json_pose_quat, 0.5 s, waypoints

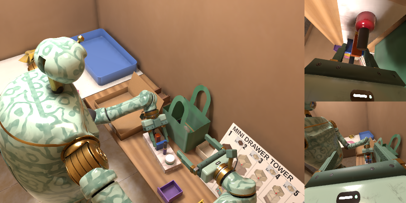R 401 -306 382, -11 99 -7, 99 11 0, 110. L 447 -27 62, -3 -70 -71, 100 -3 -1, 53. Base. Camera -27 -767 1180, 36 62 -70, 88 -48 2
{"right": {"position": [0.401, -0.306, 0.382], "rotation": [0.507, -0.488, -0.544, -0.458], "gripper": 0.110}, "left": {"position": [0.447, -0.027, 0.062], "rotation": [0.261, 0.664, 0.646, -0.273], "gripper": 0.053}, "base": [0.000, 0.000, 0.000]}

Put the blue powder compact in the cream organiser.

{"left": {"position": [0.447, -0.027, 0.057], "gripper": 0.068}}
